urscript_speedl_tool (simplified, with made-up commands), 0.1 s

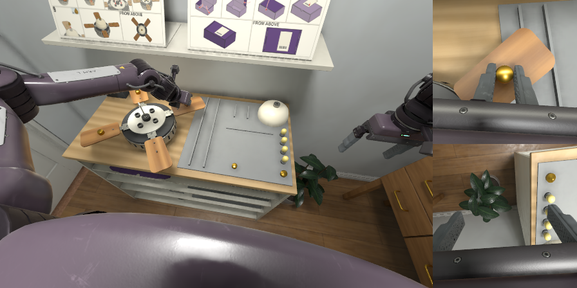R 419 404 238, 0 100 0, -98 0 18, 110. L -138 528 570, 20 81 56, 94 0 -34, 23. Base. Head 10 57. Camera 1496, 0 84 54, 100 0 0

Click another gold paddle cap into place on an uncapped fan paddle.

right: speedl(in_tool([0.000, 0.000, 0.000, 0.00, 0.00, 0.00]), a=5)
right: rq_move(0)
left: speedl(in_tool([0.000, 0.000, 0.000, 0.00, 0.00, 0.00]), a=5)
left: rq_move(255)
set_base([0.000, 0.000, 0.00])
set_head([0.00, 0.00])
